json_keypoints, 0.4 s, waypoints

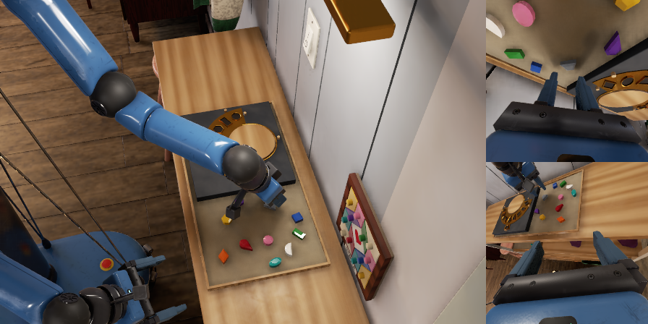R 497 -162 989, 49 66 -58, 64 -72 -28, 94. L 648 136 934, 25 35 -90, -81 58 0, 36. Base. Camera 752 -556 1981, -15 58 -80, 97 25 0
{"right": {"points": [438.7, -240.2, 1058.1, 460.9, -120.6, 1004.8, 533.6, -202.5, 973.2]}, "left": {"points": [617.9, 93.6, 1042.4, 625.7, 152.3, 934.3, 671.1, 119.9, 934.4]}, "base": [0.0, 0.0, 0.000]}

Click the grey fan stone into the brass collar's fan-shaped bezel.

{"right": {"points": [438.8, -239.8, 1058.1, 461.0, -120.2, 1004.7, 533.7, -202.1, 973.2]}, "left": {"points": [620.4, 91.6, 1019.0, 628.1, 150.3, 911.0, 673.5, 117.8, 911.0]}, "base": [0.1, -0.1, 0.000]}
